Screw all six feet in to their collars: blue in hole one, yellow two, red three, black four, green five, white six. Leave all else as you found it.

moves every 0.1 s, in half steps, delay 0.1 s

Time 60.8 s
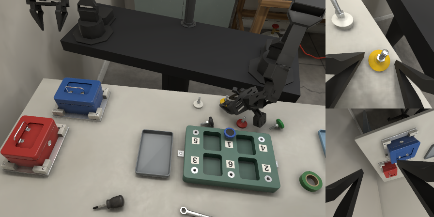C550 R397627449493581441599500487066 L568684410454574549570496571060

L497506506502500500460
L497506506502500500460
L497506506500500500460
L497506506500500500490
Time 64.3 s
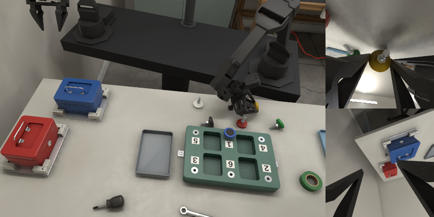C550 R397627449493581441599500487066 L598680401585553499499504600039

L500500500
hold
L502502502500500498500
L502502504
hold
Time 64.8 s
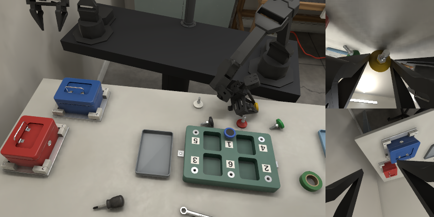C550 R397627449493581441599500487066 L598680401585553499499504600039

L504502504500500498510
L504502504500500498509
L502500502
hold
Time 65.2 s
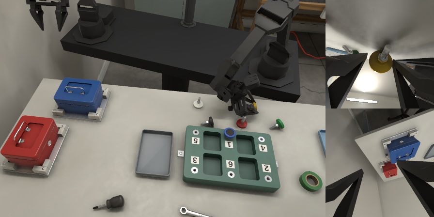C550 R397627449493581441599500487066 L599680401585552499499504600048

L500498500500500502500
L500490498499500510500
L500486496498500522500
L500484496497500538500
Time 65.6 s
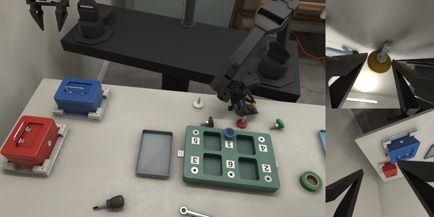C550 R397627449493581441599500487066 L599681401585552499499504600048

L497482494497498558500
L496486496497498577500
L496492496498498591500
L492492495497498601500
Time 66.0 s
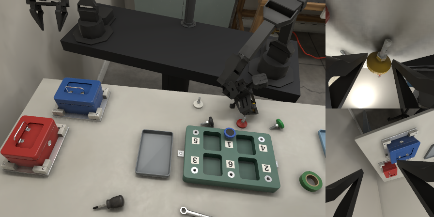C550 R397627449493581441599500487066 L599681401571570500498502600048

L490492495495498607500
L488492495496498609500
L485490493496496609500
L487488491493496605500
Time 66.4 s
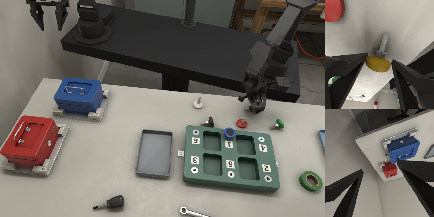C550 R397627449493581441599500487066 L598683402526596503499497600048

L489486489493492599500
L491490491496490593500
L492496495502488586500
L492494495501488578500
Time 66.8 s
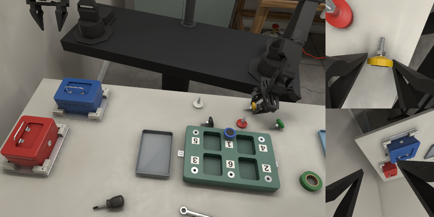C550 R397627449493581441599500487066 L596684402474596505502496600048

L492494495502488570500
L493494495503490558500
L495494494502492548500
L495494494501494536500
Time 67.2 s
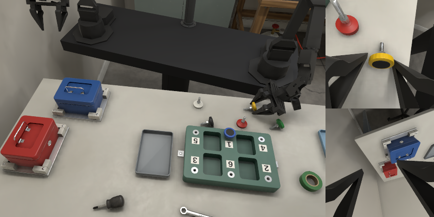C550 R397627449493581441599500487066 L594683401439580504501496600048

L498496498500494524500
L498498500501496514500
hold
hold
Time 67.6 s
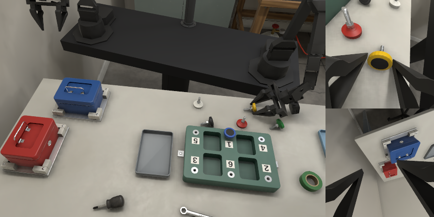C550 R397627449493581441599500487066 L594682400428569502499496600048

hold
hold
L494498499500506502500
L490496495498512500460
L489496493498514500460
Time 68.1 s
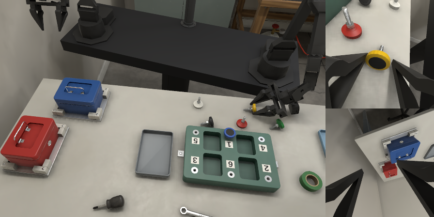C550 R397627449493581441599500487066 L594683400427569502499496600048

L491494491496510500461
hold
hold
hold
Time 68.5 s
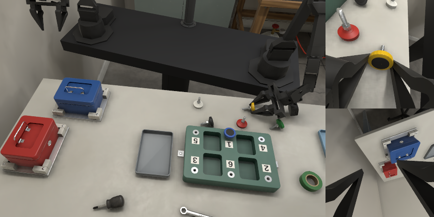C550 R397627449493581441599500487066 L593683401428569506504496600038

L497478492494504501500
L497458490488506499500
L496434480478514496500
L497412464465526489500
L495400438448540480500
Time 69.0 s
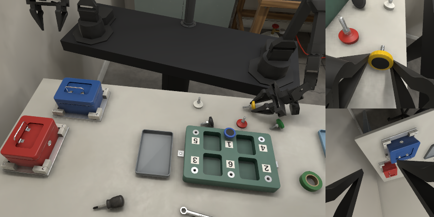C550 R397627449493581441599500487066 L593679400429570507508499600038

L492396412437554473500
L492406384435562466500
L490418362434564460500
L486428345438562455500
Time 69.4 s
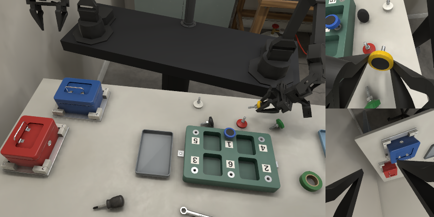C550 R397627449493581441599500487066 L592667388441581503536522591037

L483438333440558453500
L482440321441554451500
L482444315443550449500
L484450313445544447500
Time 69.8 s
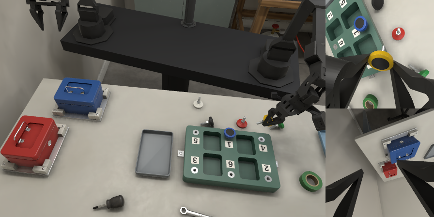C550 R397627449493581441599500487066 L591659363462592491567534566037

L484460317447540444500
L485472329453536442500
L485484347457532444500
L483498379466526451500
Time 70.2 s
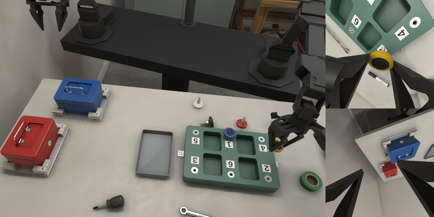C550 R397627449493581441599500487066 L589655336487595472588524541037

L484512411475520462500
L489528449484512473500
L494536476493506485500
L497528488495502492500
